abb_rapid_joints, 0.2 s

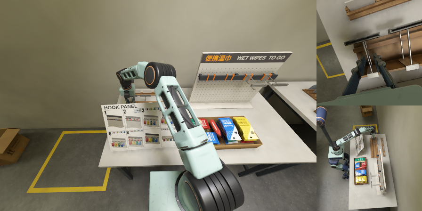R joints -19 66 25 60 -28 55 -135, 609 338 47, 7 3 -100, 0 -100 -3, 30. Torso joints 323. Base. Camera -2 134 716, 66 -1 -75, -2 -100 0
MoveAbsJ [-18.6,65.5,24.6,60.1,-28.1,55.0,-135.4], vmax, fine, tool0;
g_MoveTo 29.6;
Set_torso [322.5];
Set_base [0.0,0.0,0.0];

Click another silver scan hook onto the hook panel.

MoveAbsJ [-18.6,65.8,24.5,60.1,-28.2,54.5,-135.4], vmax, fine, tool0;
g_MoveTo 0.0;
Set_base [0.0,-0.1,0.0];
